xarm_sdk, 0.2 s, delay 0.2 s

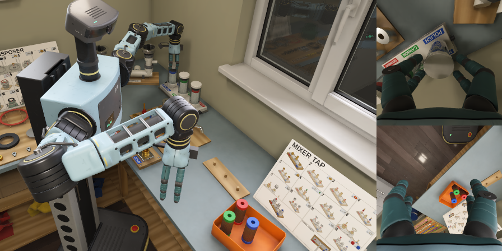R 401 -265 402, 0 0 -100, 0 100 0, 112, tips 19 -66 131, 19 66 131, -19 66 131, -19 -66 131. L 182 784 178, 0 0 -100, -25 97 0, 60, tips 19 38 131, 19 -38 131, -19 -37 131, -19 38 131. Base. Camera 487 -843 1061, -9 77 -63, 98 17 8
right.set_servo_cartesian([400.7, -265.0, 402.0, -179.9, -0.1, 180.0])
right.set_gripper_position(850)
right.move_thumb(18.6, -65.8, 131.2)
right.move_index(18.6, 65.7, 131.2)
right.move_middle(-18.6, 65.7, 131.2)
right.move_ring(-18.6, -65.7, 131.2)
left.set_servo_cartesian([181.9, 783.9, 178.0, -180.0, 0.0, -165.3])
left.set_gripper_position(458)
left.move_thumb(18.6, 38.1, 130.6)
left.move_index(18.6, -38.3, 130.5)
left.move_middle(-18.6, -37.4, 130.8)
left.move_ring(-18.6, 37.6, 131.0)
base.move(0.0, 0.0, 0.0)

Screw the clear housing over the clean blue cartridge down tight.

right.set_servo_cartesian([400.7, -265.6, 401.8, -180.1, -0.1, 180.0])
left.set_servo_cartesian([181.9, 783.7, 177.3, -180.1, -0.1, -107.9])
left.set_gripper_position(460)
left.move_thumb(18.5, 39.0, 130.5)
left.move_index(18.6, -38.0, 131.5)
left.move_middle(-18.6, -38.1, 131.3)
left.move_ring(-18.6, 38.1, 131.3)
